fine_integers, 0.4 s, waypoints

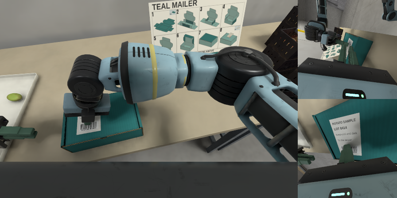R 372 199 874, -8 33 -94, 23 -91 -34, 0. L 317 335 912, 5 -98 -19, -12 18 -98, 9. Base. Camera 183 0 1298, 54 0 -84, 0 -100 0
37176,19872,87363,-27726,-3360,509,0,31727,33502,91166,1909,-23906,19758,852,0,0,0

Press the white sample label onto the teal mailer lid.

35108,19353,88120,-27737,-3375,514,33,31739,33512,91157,1912,-23904,19757,926,11,-3,-3
